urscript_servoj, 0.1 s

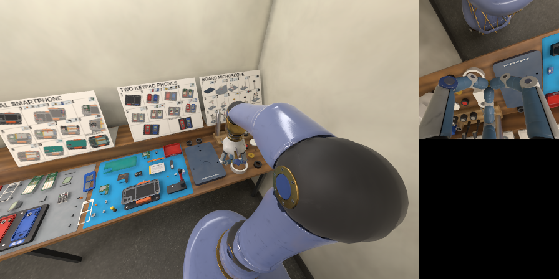R joints -1 -8 -16 124 -4 64 -54, 343 -89 154, -1 -2 -100, 76 65 -2, 6, tips 0 -11 132, 9 5 132, -9 5 131. Torso joints 382. Base. Camera 18 124 648, 68 -23 -69, -32 -95 0
servoj([-0.0213, -0.1416, -0.2801, 2.1689, -0.0681, 1.1105, -0.9359])
rq_move(244)
set_thumb([0.000, -0.011, 0.132])
set_index([0.009, 0.005, 0.132])
set_middle([-0.009, 0.005, 0.131])
set_torso([0.382])
set_base([0.000, 0.000, 0.0000])

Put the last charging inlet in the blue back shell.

servoj([-0.0803, -0.1588, -0.1742, 2.1932, -0.0450, 1.1081, -0.7199])
rq_move(255)
set_thumb([0.000, -0.010, 0.131])
set_index([0.007, 0.004, 0.130])
set_middle([-0.007, 0.004, 0.130])
